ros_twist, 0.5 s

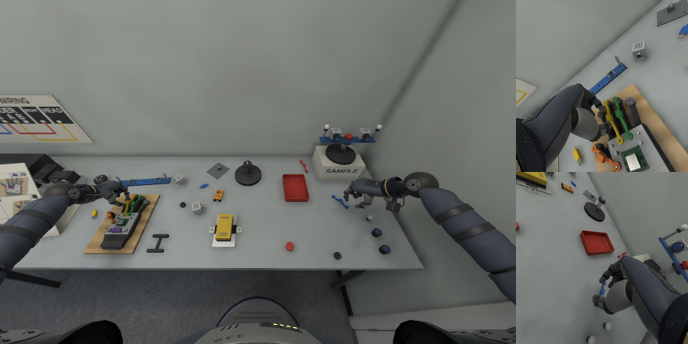R 486 -365 119, 0 0 -100, 74 67 0, 14, tips 15 26 124, 15 68 125, 6 43 74, -10 40 66, -22 39 59. L 525 559 77, 2 1 -100, -100 -1 -2, 13, tips 15 -28 124, 15 -67 125, 7 -44 68, -10 -41 59, -22 -41 54. Base. Head 0 48. Camera 129 0 690, 67 0 -74, 0 -100 0

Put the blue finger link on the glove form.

right_twist: {linear: {x: 0.137, y: -0.031, z: -0.117}, angular: {x: 0.00, y: 0.01, z: -0.15}}
right_gripper: {position: 0.014}
right_thumb: {thumb_x: 0.000, thumb_y: 0.000, thumb_z: 0.000}
right_index: {index_x: 0.000, index_y: 0.000, index_z: 0.000}
right_middle: {middle_x: 0.000, middle_y: 0.000, middle_z: 0.000}
right_ring: {ring_x: 0.000, ring_y: 0.000, ring_z: 0.000}
right_little: {little_x: 0.000, little_y: 0.000, little_z: 0.000}
left_twist: {linear: {x: -0.122, y: -0.150, z: 0.078}, angular: {x: 0.00, y: 0.01, z: -0.59}}
left_gripper: {position: 0.013}
left_thumb: {thumb_x: 0.000, thumb_y: 0.002, thumb_z: 0.000}
left_index: {index_x: 0.000, index_y: 0.000, index_z: 0.000}
left_middle: {middle_x: -0.002, middle_y: 0.000, middle_z: 0.005}
left_ring: {ring_x: 0.000, ring_y: 0.000, ring_z: 0.007}
left_little: {little_x: 0.000, little_y: 0.001, little_z: 0.006}
cmd_vel: {linear: {x: 0.000, y: 0.000}, angular: {z: 0.000}}
head: {pan: 0.00, tilt: 0.00}
